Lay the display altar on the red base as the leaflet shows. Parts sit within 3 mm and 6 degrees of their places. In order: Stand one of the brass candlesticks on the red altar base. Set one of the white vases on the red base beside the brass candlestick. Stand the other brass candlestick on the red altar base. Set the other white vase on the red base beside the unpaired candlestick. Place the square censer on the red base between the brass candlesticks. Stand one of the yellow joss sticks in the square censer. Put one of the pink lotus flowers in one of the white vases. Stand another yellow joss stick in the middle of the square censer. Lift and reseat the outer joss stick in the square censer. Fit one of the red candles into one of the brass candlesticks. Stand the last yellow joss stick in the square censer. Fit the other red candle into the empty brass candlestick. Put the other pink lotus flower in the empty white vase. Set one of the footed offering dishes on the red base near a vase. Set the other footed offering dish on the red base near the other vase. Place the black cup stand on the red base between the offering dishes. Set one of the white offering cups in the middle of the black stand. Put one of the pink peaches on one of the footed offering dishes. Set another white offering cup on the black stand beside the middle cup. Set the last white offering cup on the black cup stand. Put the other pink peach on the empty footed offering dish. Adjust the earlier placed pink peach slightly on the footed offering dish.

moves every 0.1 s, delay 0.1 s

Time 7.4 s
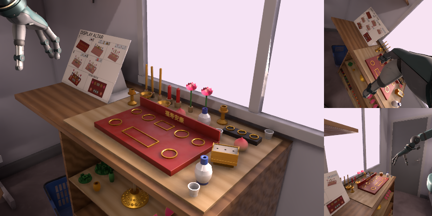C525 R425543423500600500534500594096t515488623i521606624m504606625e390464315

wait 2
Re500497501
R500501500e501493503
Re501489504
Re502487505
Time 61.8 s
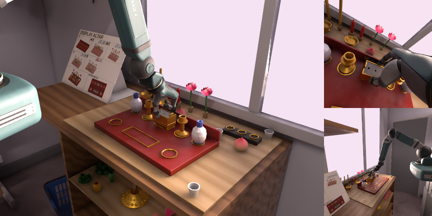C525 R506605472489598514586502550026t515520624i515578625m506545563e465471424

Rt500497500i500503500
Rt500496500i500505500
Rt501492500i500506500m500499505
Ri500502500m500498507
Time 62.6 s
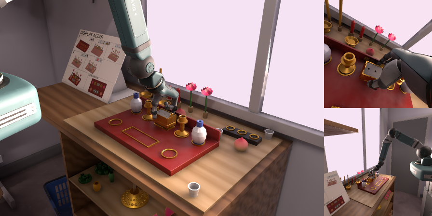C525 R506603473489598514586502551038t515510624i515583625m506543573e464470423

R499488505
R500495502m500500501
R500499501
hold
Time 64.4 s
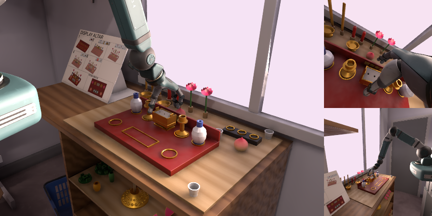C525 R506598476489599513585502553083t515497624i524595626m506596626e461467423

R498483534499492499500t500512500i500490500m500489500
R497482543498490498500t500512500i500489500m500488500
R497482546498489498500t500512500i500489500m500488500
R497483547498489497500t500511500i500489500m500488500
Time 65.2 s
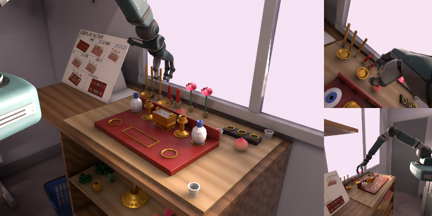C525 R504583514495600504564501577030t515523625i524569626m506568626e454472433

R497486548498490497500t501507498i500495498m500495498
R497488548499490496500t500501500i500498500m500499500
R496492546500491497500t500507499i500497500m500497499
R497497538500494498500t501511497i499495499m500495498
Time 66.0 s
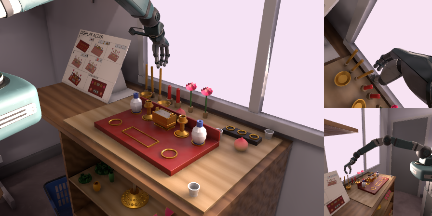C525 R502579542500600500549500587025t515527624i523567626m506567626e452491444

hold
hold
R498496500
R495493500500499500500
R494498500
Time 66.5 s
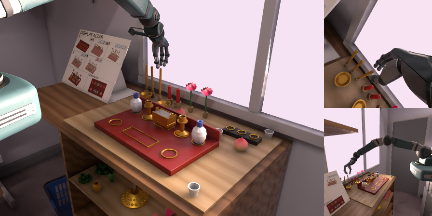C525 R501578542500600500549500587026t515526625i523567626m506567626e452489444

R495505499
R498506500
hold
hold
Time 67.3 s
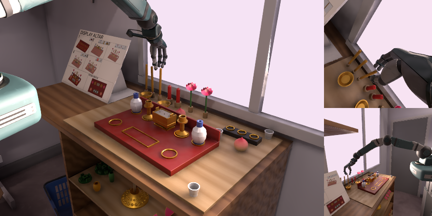C525 R500584542500600500548500588024t515527625i523566626m506566626e452492445

R501518501t500504500i500497500m500496500
R500511500t500504499m500498499
Rt500501500m500499500
hold
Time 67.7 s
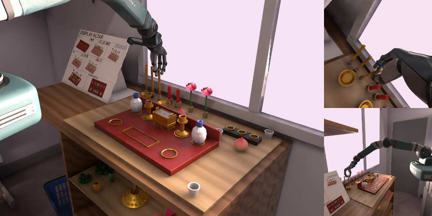C525 R500589542500600500548500588016t515532624i523563626m506563625e452495446

R500500500t500503501i500494500m500496501
Rt500503500m500495500
Rt500505500i500494500m500494500
Rt500505500i500494500m500494500
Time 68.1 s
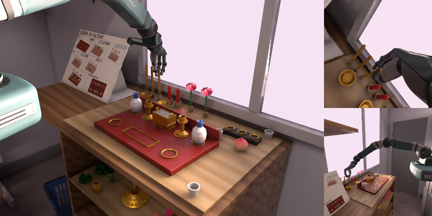C525 R500589542500600500548500588008t516535624i523558626m506558625e452495446

Ri500494500m500495500
Rt500501500m500499500
Rt500503498i500498498m500498498
Rt500504498
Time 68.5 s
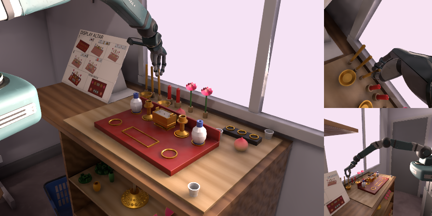C525 R500589542500600500548500588003t515536625i524553626m506556626e452495446

R500499500t500506499i500498499m500496499
R500490500
R500482500
R500480499
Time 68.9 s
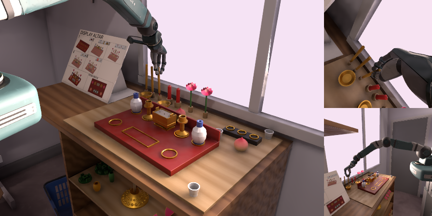C525 R500585542500600500548500588002t515537625i525553626m507555626e452493446

R500483500
R500490500
hold
hold
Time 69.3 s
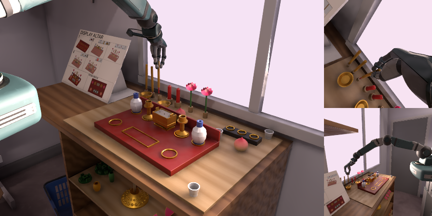C525 R500580542500600500548500588002t515537625i525553626m507555626e451490445

R500500500
R500499499
R501494492
R503488482500501500500
R505485468500503500500
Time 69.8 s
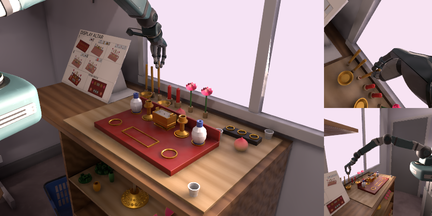C525 R500578538500600500549500587002t515537625i525553626m507555626e451485443

R506486457499504500500
R507488451499505501500
R507490450498505501500
R508492449498505501500
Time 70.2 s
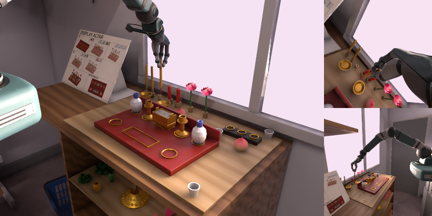C525 R503572518500600499555501584002t515537625i524553626m507555626e451468432

R508492448498506501500
R508493448498506501500t501505499m499496498
R509493448498506501500
R509494448498507501500
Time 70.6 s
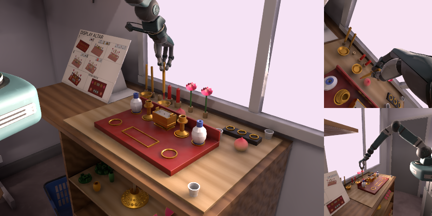C525 R506569496499600497562503578001t516538625i525553626m506555626e451457421

R509495448498508501500
R509496450499508501500
R508498454499507501500
R506503466499505501500
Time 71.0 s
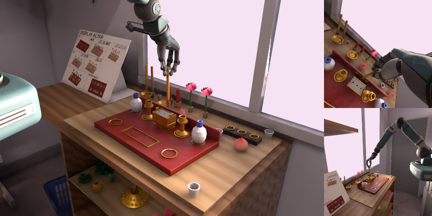C525 R509568474497600497571505570001t516538625i525553626m506555626e450450411

R504506479499503500500
R503505490
hold
hold
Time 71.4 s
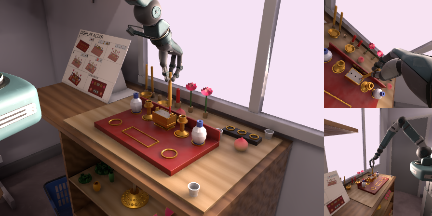C525 R510569469497600496573505569001t516538625i525553626m506555626e451449409

hold
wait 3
R498502501
R497503501
R497504501
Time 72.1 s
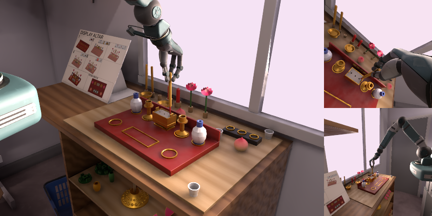C525 R510570469497600496573505569001t516538625i525553626m506555626e451449409

R499504501t499504498
R500505500
R500506500
R500508500
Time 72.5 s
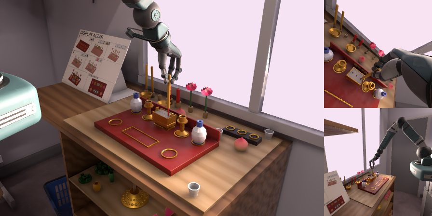C525 R509572469497600496572505569001t516538624i525553626m506554626e452450410

R500510500
R501511497501502501500
R501511494501504501500
R501509495501503501500
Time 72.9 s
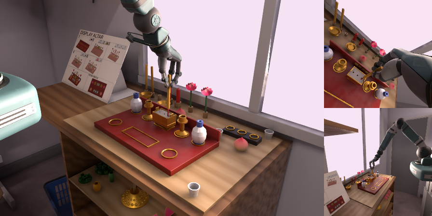C525 R509576468496600497574505567000t515538624i525554626m506552624e454452411

R501506498
hold
hold
R500502499
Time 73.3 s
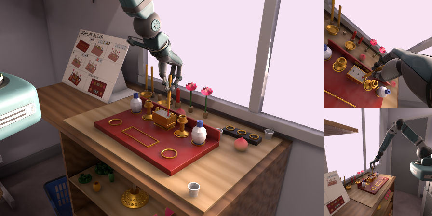C525 R510577468495600498575505566000t515539624i525554626m506551624e454453412

hold
hold
R500498500
R500495500
R501494501500498498500
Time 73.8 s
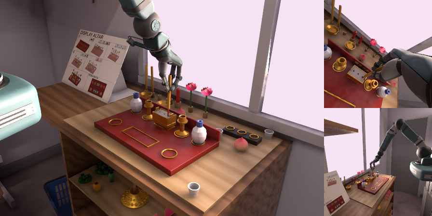C525 R509577468495600498575505566000t515539624i525554626m506551624e454452411

R501495502500496496500
R500497502500497497500
R500499501
hold
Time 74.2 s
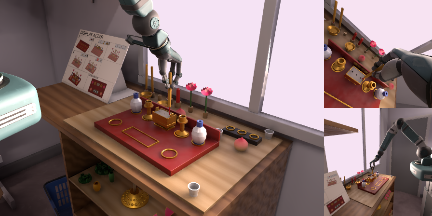C525 R510575468499600498573502569000t515539624i525554626m506551624e453451411

hold
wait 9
R500500503
R499501506500499500500
R499501505
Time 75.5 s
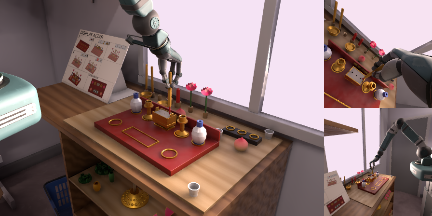C525 R510575469499600498572502569000t515539624i525554626m506551624e453452411

R500500502
hold
hold
hold
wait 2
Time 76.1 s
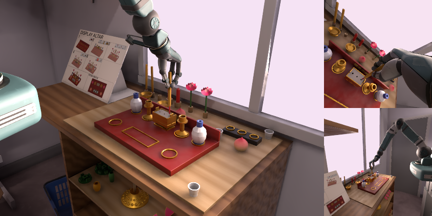C525 R510575470499600498572502569000t515539624i525554626m506551624e453452412

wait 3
R499501500
R498502500
R499504500
R500504500
R500505500
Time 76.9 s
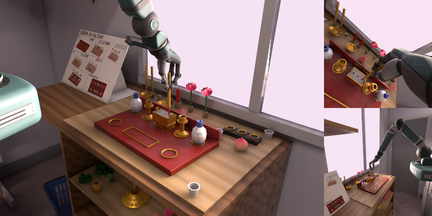C525 R509577470499600498572502569000t515539624i525554626m506551624e454453412

R500506500
R500505500
R500503500
hold
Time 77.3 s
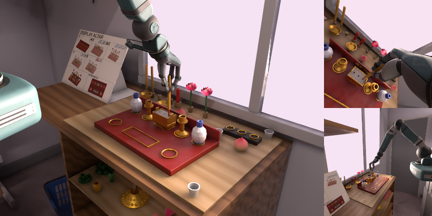C525 R509579470499600498572502569000t515539624i525554626m506551624e455454413

hold
hold
R500504500
R500507499501501499500
R501508494504505500500
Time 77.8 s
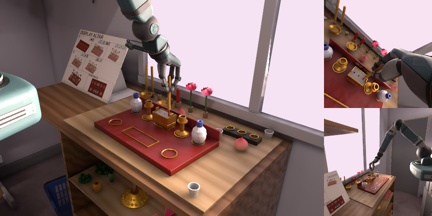C525 R509580470499600498572502569000t515539624i525554626m506551624e455455414

R501508490506508501500
R500507492504506501500
R500505497
hold
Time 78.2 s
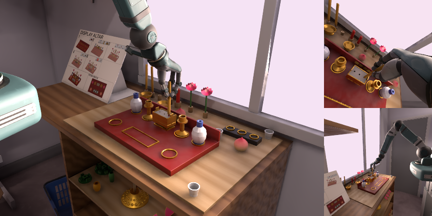C525 R509583467499600504578498563000t515539624i525554626m506551624e457456414

hold
hold
Rt500502499m501502500
R501501500t500497500i500502500m501506501
Rt500492500i499508499m501511501
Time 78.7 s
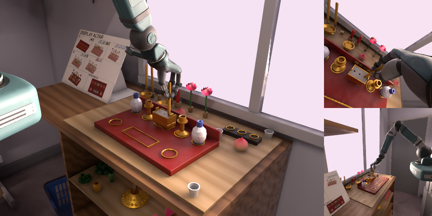C525 R509584467499600504578499563000t515539624i525555626m506552624e457456414

Rt500491501i499508500m500512502
Ri499507499m500510501
Ri499504499m500508501
Ri499502500m500502500
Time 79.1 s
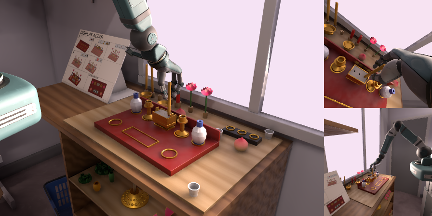C525 R510584467499600504578499563019t515530625i524564625m506565625e457456414

Ri499500500m500499500
R500494500i500499500
R500484500
R499471499
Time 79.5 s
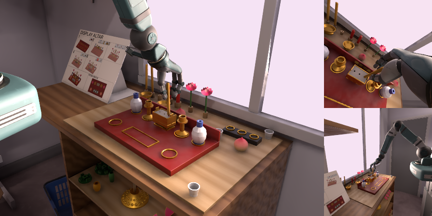C525 R510582467498600504578499563020t515529625i524565625m506565625e456454412

R499459499
R504458507t500488500i500511500m500511500
R511466520500498500500t500480500i500519500m500519500
R518482533499496500500
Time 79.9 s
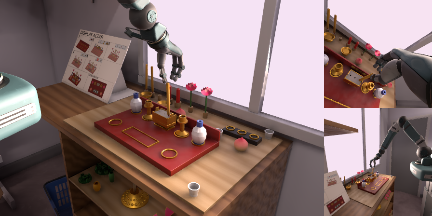C525 R511565469499600504577498563033t515523625i524571625m506571625e449447407

R522500541499495500500
R523513544499495499500
R522518544499495499500m500501500
R522520543499496499500
